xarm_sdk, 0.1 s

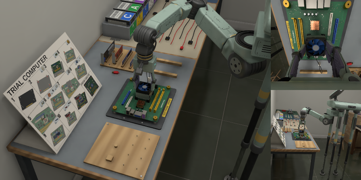R 612 117 79, 0 0 -100, 100 0 0, 59. Base. Camera 302 1089 936, 26 -71 -65, -94 -33 -1
arm.set_servo_cartesian([611.6, 116.7, 78.7, -179.8, 0.1, 90.1])
arm.set_gripper_position(416)
base.move(0.0, 0.0, 0.0)

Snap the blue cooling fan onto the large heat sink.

arm.set_servo_cartesian([611.6, 116.7, 81.7, -180.2, 0.0, 90.1])
arm.set_gripper_position(356)
base.move(-0.1, 0.2, 0.0)
